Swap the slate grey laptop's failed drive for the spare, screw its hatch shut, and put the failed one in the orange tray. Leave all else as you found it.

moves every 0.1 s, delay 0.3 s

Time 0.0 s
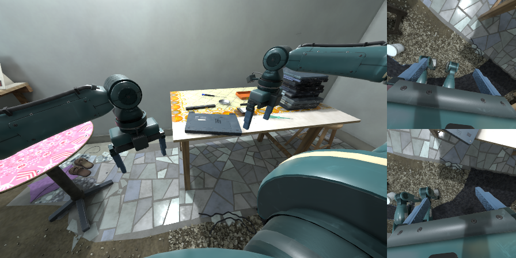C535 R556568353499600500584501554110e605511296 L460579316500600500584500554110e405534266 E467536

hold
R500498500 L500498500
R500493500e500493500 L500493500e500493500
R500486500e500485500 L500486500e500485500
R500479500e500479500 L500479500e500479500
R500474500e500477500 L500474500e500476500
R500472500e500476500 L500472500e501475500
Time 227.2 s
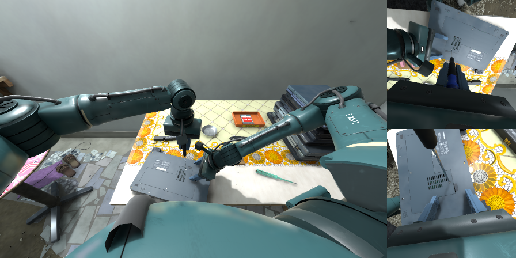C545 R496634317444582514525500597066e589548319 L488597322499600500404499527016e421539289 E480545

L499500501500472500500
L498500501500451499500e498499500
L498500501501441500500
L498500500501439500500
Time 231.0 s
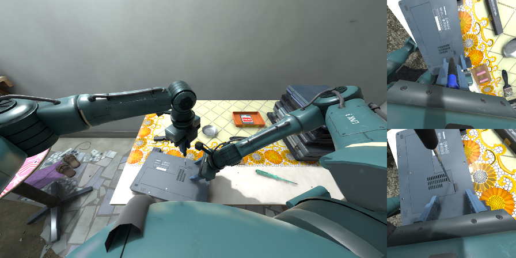C545 R496635317444582514525500597066e589548319 L489598321500600500581500559016e421539289 E480545

L498504501499564500500
L498504501500563500500
L498504501500563500500
L498504502500564500500
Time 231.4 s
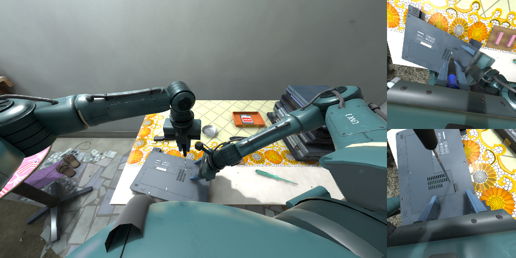C545 R496634317444582514525500597066e589548319 L488598321500600500599500483016e420538289 E480545

L498504502500564501500e500500500
L499504502500563501500e500497500
L499504502500564500500e500500500
L500504503500563500500e500500500
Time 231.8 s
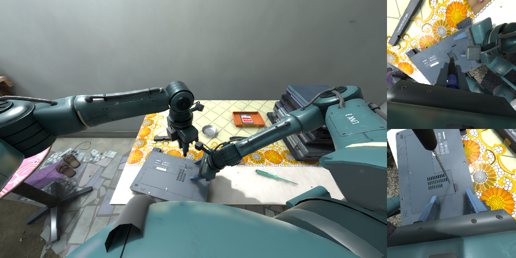C545 R496634317444582514525500597066e589548319 L487598321500600500539500408016e420538289 E480545

L500504502500563500500
L501504502500563500500
L501503502500563500500
L502504501500564500500e503501501
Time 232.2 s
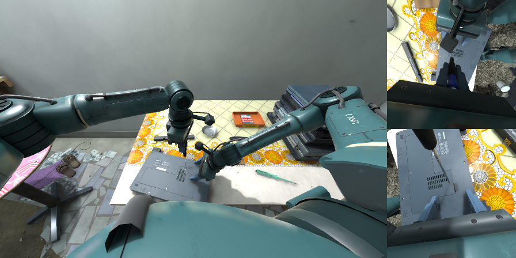C545 R496634317444582514525500597066e589548319 L487598322500600500462500407016e420538289 E480545

L502504501500563500500e503499501
L502504500500563500500e503500501
L502503500500563500500e500500500
L501503500500558500500
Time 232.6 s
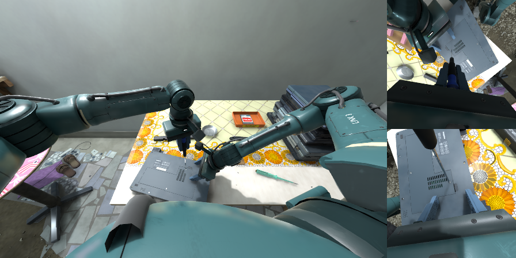C545 R496634317444582514525500597066e589548319 L488598322500600500404500472016e421538289 E480545

L501502500500534500500
L500500500500504500500
L499500500500473500500
L498500501501451499500
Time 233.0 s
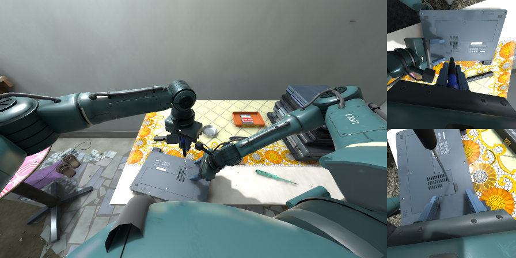C545 R496634317444582514525500597066e589548319 L488598322499600500421499561016e422537289 E480545

L498500501501441499500e498499500
L498500501500439500500
L498500500500438500500
L499500499500438500500e499499500
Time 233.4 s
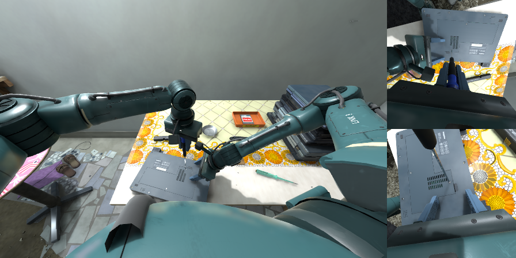C545 R496634317444582514525501597066e589548318 L488597322500600501402500521016e421538289 E480545

L499500499500438500500
L499500499500438500500
L499500499500438500500e498499500
L499500498500439500500
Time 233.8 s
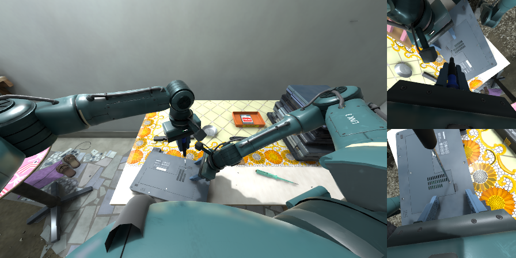C545 R496634317444582514525501597066e589548318 L487598322500600500415500447016e420538289 E480545

L500500498500439500500
L500500498500439500500e499500500
L500500499500438500500
L501500499500439500500
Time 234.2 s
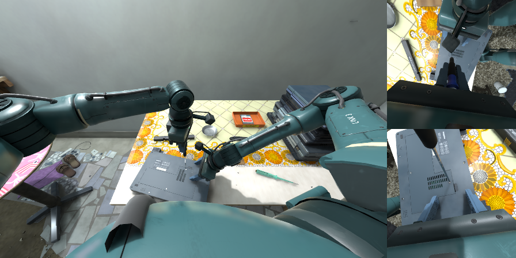C545 R496634317444582514525501597066e589548318 L487597321499600500488500401016e420537288 E480545

L502501499500438500500e501499501
L502500499501438500500
L501500500501438500500
L502500500500438499500e501500501
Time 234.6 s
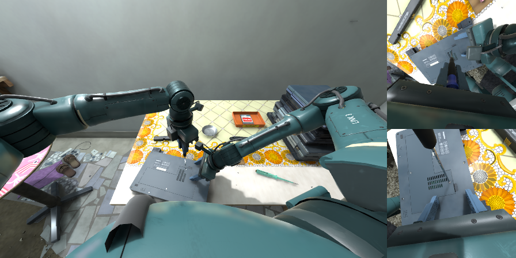C545 R496634317444582514525501597066e589548318 L487597321499600500568500427016e420538288 E480545

L502500501500439499500
L502500501500439500500
L501500501500438500500e502500501
L501500501500438500500
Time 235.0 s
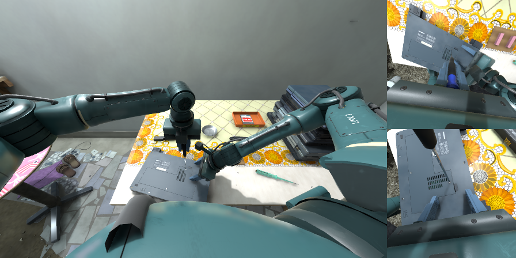C545 R496634317444582514525501597066e589548318 L488597321500600500598500518016e420537289 E480545

L501500502501439500500
L501501502501443500500e501499501
L500502501500462500500
L500503501
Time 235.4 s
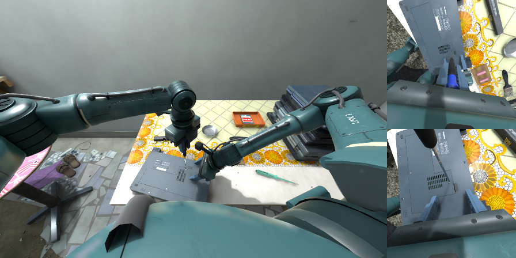C545 R496634317444582514525501597066e589548318 L489597321500600500548500587016e421538289 E480545

L500504500
L500504500500500500500
hold
hold
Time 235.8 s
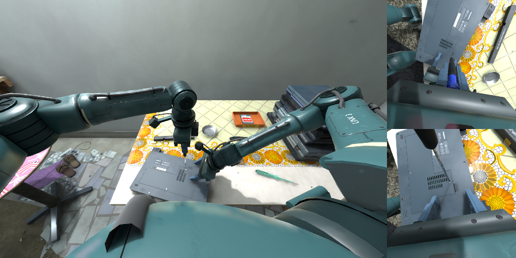C545 R496634317444582514525500597066e589548319 L489598322499600500506500600016e422538289 E480545

L499504499500525500500
L499504498499550500500
L499504498499562500500e499501500
L498504499499563500500e497500499
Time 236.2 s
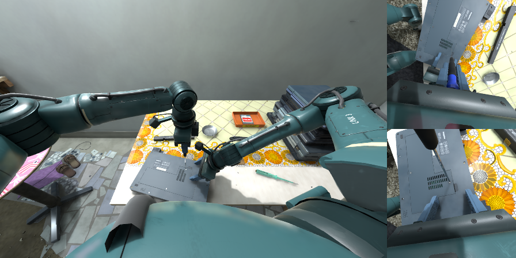C545 R496634317444582514525500597066e589548319 L489598321499600500509500600016e421538289 E480545

L498504499499564500500e496499499
L498504499499563500500
L498504499500564500500
L498504500500564500500
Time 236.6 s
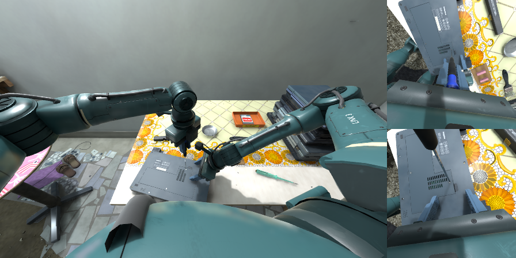C545 R496634317444582514525500597066e589548319 L489598321499600501574500567016e421537289 E480545

L498504500499565500500e499501500
L498504501499563500500e499499500
L498504501500563500500e499499501
L498504501500564500500
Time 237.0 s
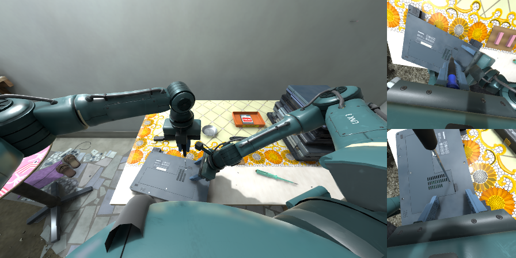C545 R496634317444582514525500597066e589548319 L488598321500600501596500472016e420538289 E480545

L499504502500564500500
L499504502499563500500
L500504502500563500500e502501501
L500503502500564500500e500499500
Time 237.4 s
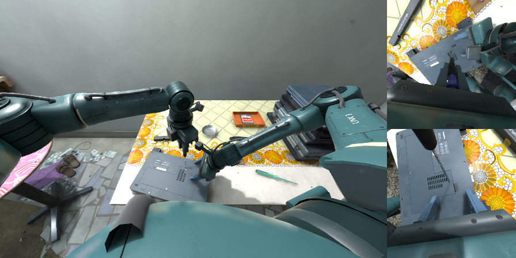C545 R496634317444582514525500597066e589548319 L487598321500600501549501413016e420537289 E480545

L501503502500565500500
L501504502500564500500
L502503501500563500500
L502503501500563500500e502499501
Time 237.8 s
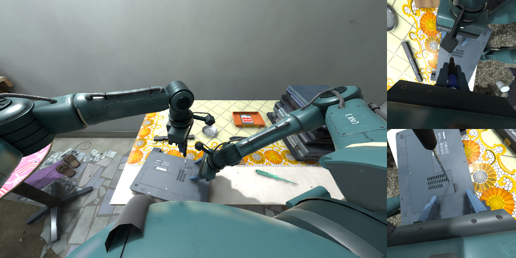C545 R496634317444582514525500597066e589548319 L487598322500600500463500407016e420537289 E480545

L502503501500564500500
L502503501499564500500
L502503500499563500500
L501503499500558500500e500499501
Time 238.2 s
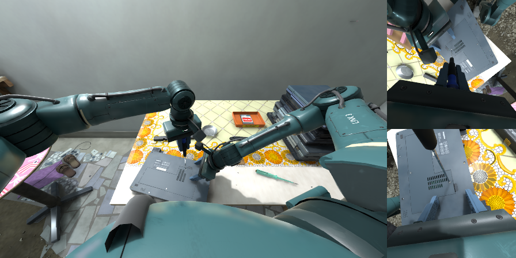C545 R496634317444582514525500597066e589548319 L488598322499600500402499482016e421537289 E480545

L500501499500535499500
L500500500500506499500
L499500501500474500500
L499500501500452500500
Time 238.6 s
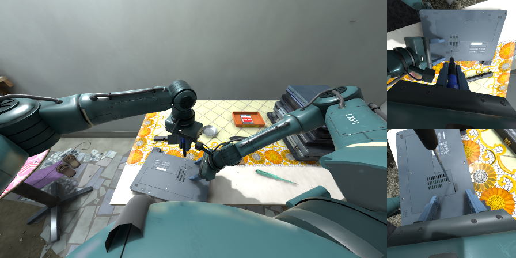C545 R496634317444582514525500597066e589548319 L489598322499600501420499561016e421537289 E480545

L498500501500441500500e498500500
L498500500500439500500
L498500500500438500500e498498500
L499500499500439500500
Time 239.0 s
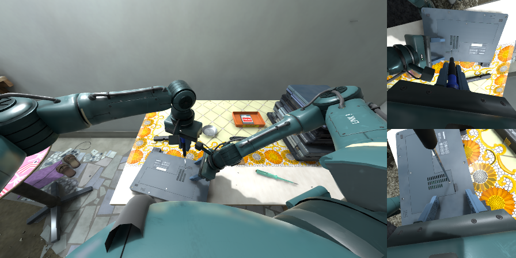C545 R496634317444582514525501597066e589548318 L488598322499600500405499532016e421538289 E480545

L498500499500438500500
L499500498500438500500e498500500
L499500499500438500500
L499500499500438500500e499496499
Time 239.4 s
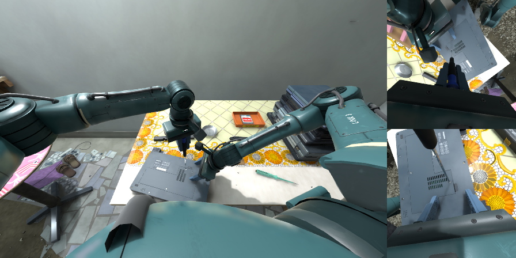C545 R496635317444582514525501597066e589548318 L488598322500600500415500448016e421537289 E480545

L500500498500439500500
L500500498500438500500
L501500499500439500500
L501500499500438500500e501499500
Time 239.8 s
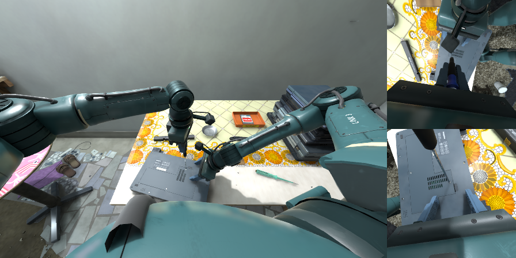C545 R496635317444582514525501597066e589548318 L487598321500600500487500401016e420537288 E480545

L501500499500439500500
L501500499501439500500
L502500500501439500500
L502500500500438500500e501498500
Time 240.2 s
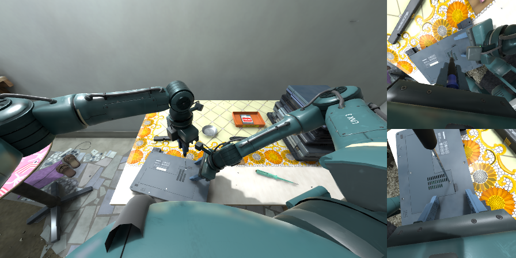C545 R496634317444582514525501597066e589548318 L488597321500600500577500436016e420537288 E480545

L502501500500438500500
L502500501500438500500
L502500501500439499500e501499500
L501500502501439499500
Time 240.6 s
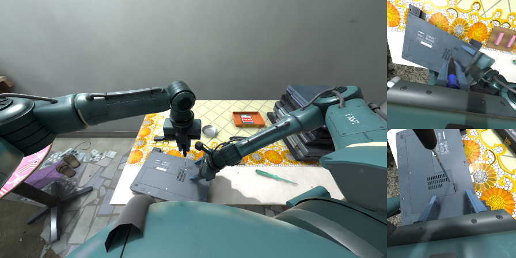C545 R496635317444582514525501597066e589548318 L488598320499600500598501518016e421537289 E480545

L500500502501438500500
L500500502500442500500
L501502501500463500500
L500504500500486500500e502498500
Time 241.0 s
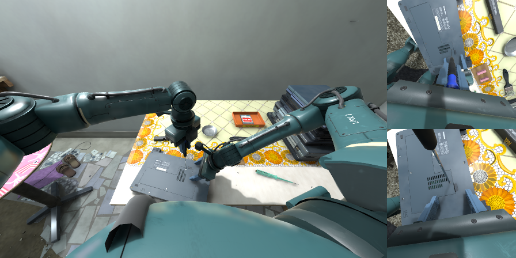C545 R496635317444582514525501597066e589548318 L489598321500600500549500587016e421537289 E480545

L500503500500497500500e500499500
hold
hold
hold
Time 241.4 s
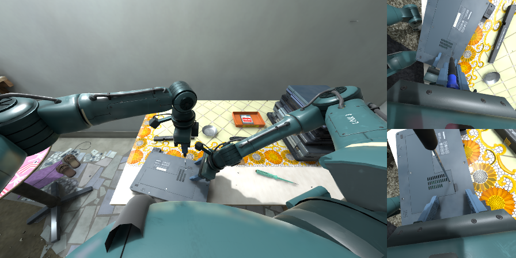C545 R496635317444582514525500597066e589548319 L489598321499600500506500600016e421537289 E480545

L500504499500525500500
L499504499500550500500e500502500
L499504499499563500500e498501500
L498504499499564500500e498501499
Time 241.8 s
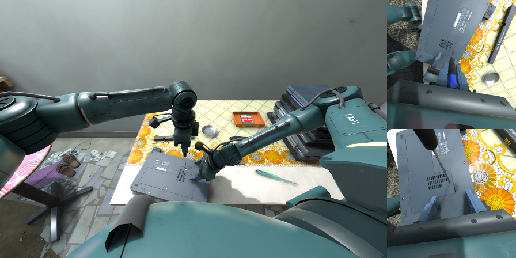C545 R496634317444582514525500597066e589548319 L489598321499600500506500600016e421537289 E480545

L498504499500564500500e499501500
L498504499500563500500e499501500
L498504500499564500500e498503500
L498504500499564500500e498503499
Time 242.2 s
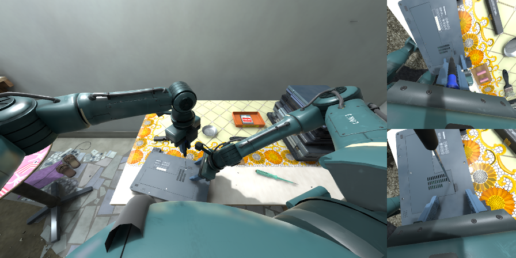C545 R496635317444582514525500597066e589548319 L489598321500600500581500558016e421537289 E480545

L498504500500563500500e498503500
L498504501500563500500e498502500
L498504502500563500500e499501500
L498504502500562500500e498501499
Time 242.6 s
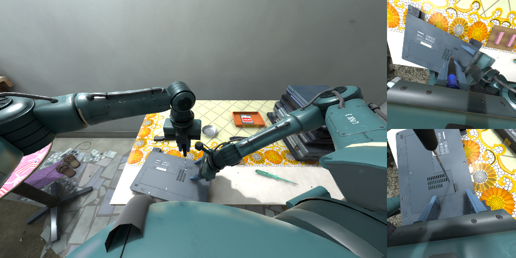C545 R496634317444582514525500597066e589548319 L488598321500600500596500472016e420537289 E480545

L499504502500563500500e499502500
L499504502500563500500e500502500
L500504503500563500500e501502500
L500504503500563500500e500502500
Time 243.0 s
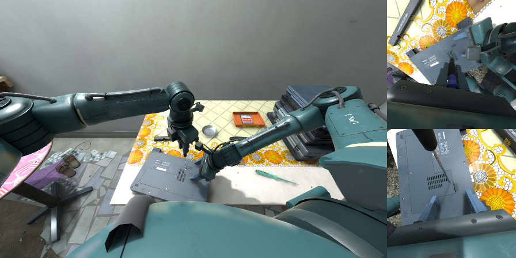C545 R496635317444582514525500597066e589548319 L487598321500600500549500413016e420537289 E480545

L500504502500563500500e500502500
L501503502500563500500e501502500
L501504502500563500500
L502503502500562500500
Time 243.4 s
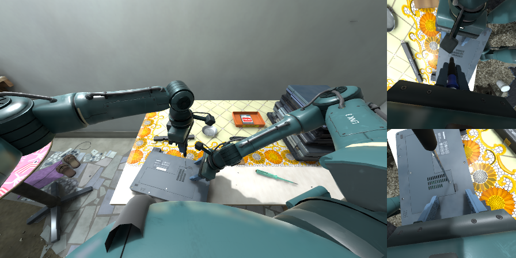C545 R496634317444582514525500597066e589548319 L487598322500600500462500408016e420537289 E480545

L502503501500563500500e501501500
L502504500500563500500
L502504500500562500500
L501503500500558500500e501500501
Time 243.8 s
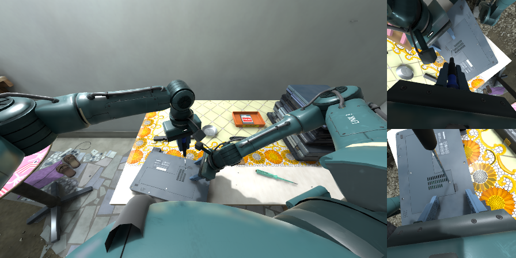C545 R496634317444582514525500597066e589548319 L488598322499600500404499471016e421537289 E480545

L501502500500534499500
L500500500500504499500
L499500501500473500500
L499500501500451500500
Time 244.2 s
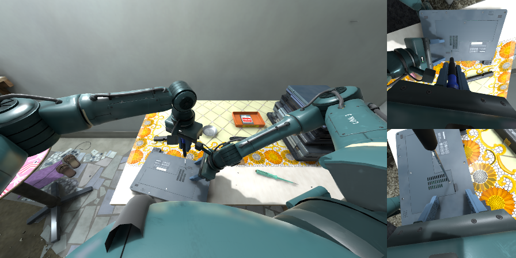C545 R496635317444582514525500597066e589548319 L489598322499600500417499556016e422537289 E480545

L498500501500441500500e498500500
L498500500500439500500
L498500500500438500500e499497499
L499500499500438500500
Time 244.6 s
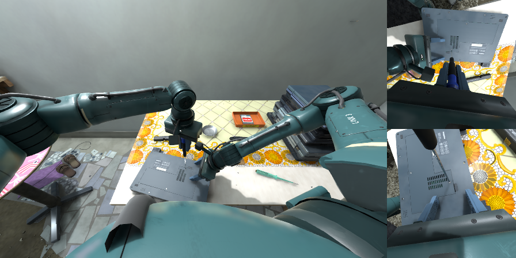C545 R496635317444582514525501597066e589548318 L488598322499600500405499531016e421538289 E480545

L498500499501439500500
L499500499501439500500e499499499
L499500499500439500500
L500500498500438500500
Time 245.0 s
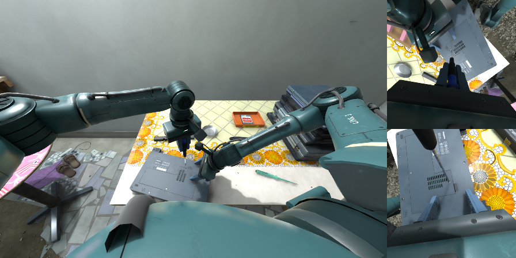C545 R496635317444582514525501597066e589548318 L488598322499600500415499447016e421537289 E480545

L500500498500438500500e500499500
L500500499500439500500
L500500499500439499500
L501500499500438499500e500499500
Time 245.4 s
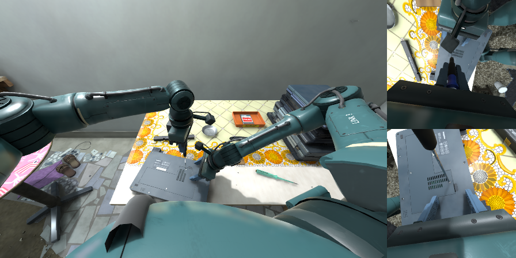C545 R496634317444582514525501597066e589548318 L487597321499600500498500400016e420537289 E480545

L501500499500438500500
L502500499500439500500
L502500500500438500500e501498500
L502500500500438500500
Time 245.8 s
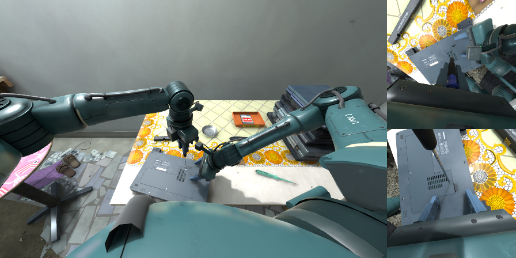C545 R496635317444582514525501597066e589548318 L488598321500600500576500435016e420536288 E480545

L501500501500438500500
L502500501501439500500
L501500501501439500500e503497501
L502500501500438500500
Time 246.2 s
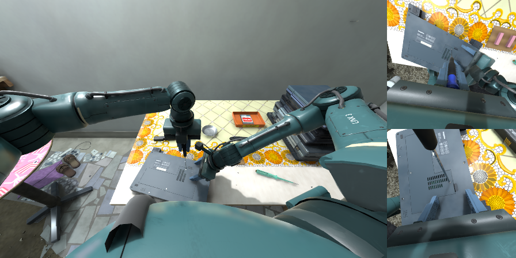C545 R496634317444582514525501597066e589548318 L488598321500600500600500507016e421536289 E480545

L501500502500438500500
L501501502500442500500e501500500
L500502501500463500500
L499503501500485500500
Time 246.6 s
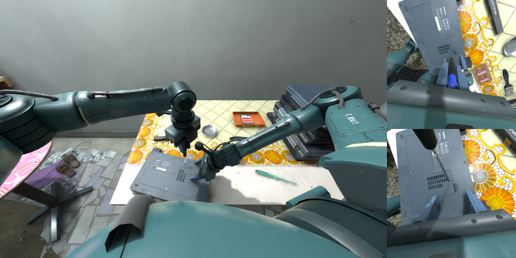C545 R496635317444582514525501597066e589548318 L489598321500600500549500587016e421536289 E480545

L499503500
hold
hold
L499504499500525500500
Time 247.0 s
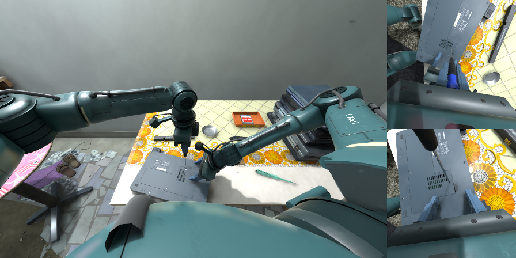C545 R496635317444582514525500597066e589548319 L489598321500600500506500600016e422536289 E480545

L499504499500550500500e499502500
L499504499500562500500e500499500
L499504499500563500500
L498504499500564500500
